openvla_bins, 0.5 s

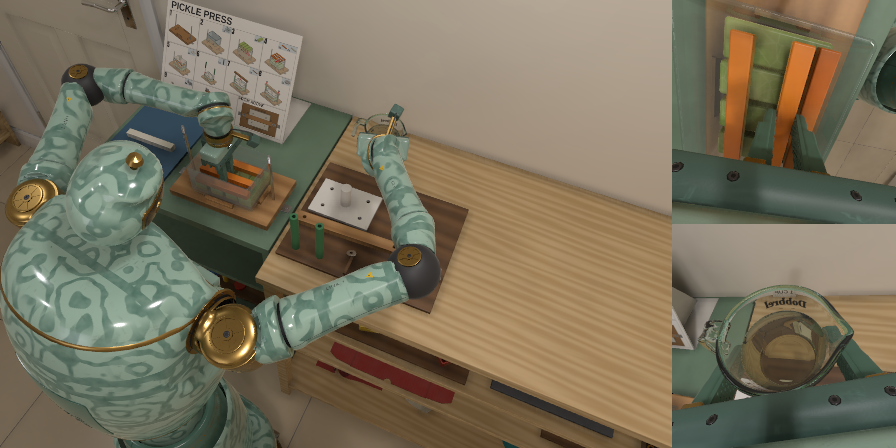R 112 -202 1290, 9 -31 95, 99 11 -5, 85. L -277 -128 1367, -3 60 80, -40 73 -56, 18. Base. Camera 1123, 2 -59 -81

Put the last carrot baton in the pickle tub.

128 128 128 128 128 128 173 143 101 148 128 128 128 21 128 128 128
